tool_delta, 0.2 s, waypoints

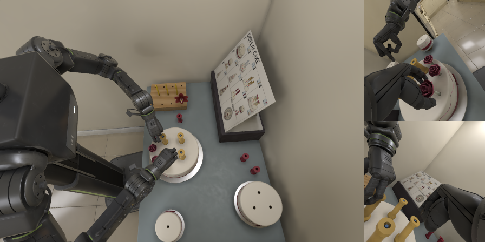R -95 726 228, 36 80 49, 55 -60 58, 0, tips 18 37 68, 14 41 105, 5 37 62, -8 34 56, -19 32 50. L -186 790 334, 2 100 2, -39 -1 92, 42, tips 13 -10 105, 21 -65 106, 5 -65 105, -9 -35 51, -17 -32 46. Base. Camera 953, -6 89 46, 100 7 0

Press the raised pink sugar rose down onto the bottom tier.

R500500500t500500500i500501500m500500500r500500500l500500500 L500500500500500500508t500503500i499494500m500495500r500500502l500500501 B500500500
